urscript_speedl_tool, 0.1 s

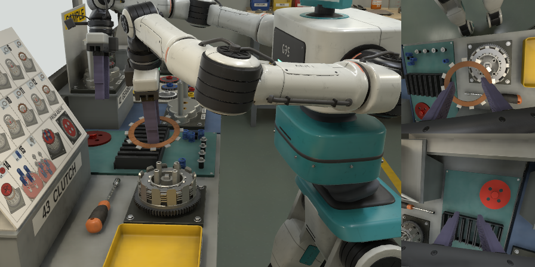R -274 389 1265, -1 97 -25, 5 25 97, 44. L -105 382 984, 3 96 27, 5 27 -96, 65. Base. Camera 549, 0 37 93, 100 0 0

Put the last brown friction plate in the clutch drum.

speedl(in_tool([0.145, 0.165, 0.094, -0.61, -0.04, 0.03]), a=5) # right
rq_move(168) # right
speedl(in_tool([0.072, 0.107, 0.036, -0.65, -0.10, 0.20]), a=5) # left
rq_move(120) # left
set_base([0.000, 0.000, 0.00])
